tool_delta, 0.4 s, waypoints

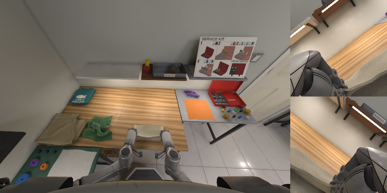R 134 786 286, -1 91 42, -2 -42 91, 0, tips 17 44 134, 25 53 135, 5 51 135, -11 51 131. L -81 785 298, 4 91 42, -7 42 -90, 0, tips 17 -42 135, 25 -52 135, 7 -54 137, -11 -51 132. Base. Head 0 48. Camera 837, 0 74 67, 100 0 0

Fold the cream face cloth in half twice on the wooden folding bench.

R501487508t506542475i492476487m500487492 L500514507500500500500t506456475i492524486m498517490r500500500 B500500500
